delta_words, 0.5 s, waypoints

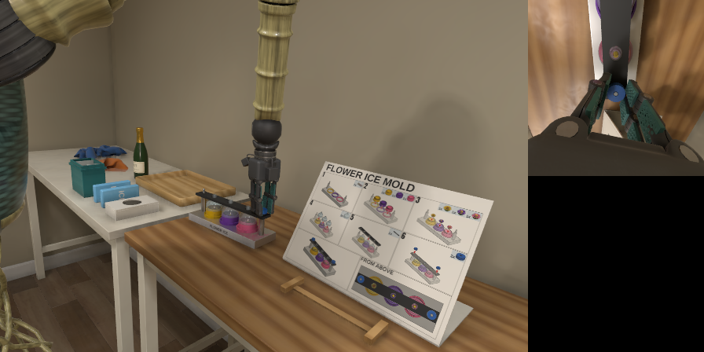R 14 334 946, 0 100 1, 84 -1 55, 27. Base. Camera 451, 1 25 97, 100 -6 0

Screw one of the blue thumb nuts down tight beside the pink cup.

R left 1 cw 50 close 11 B500500500
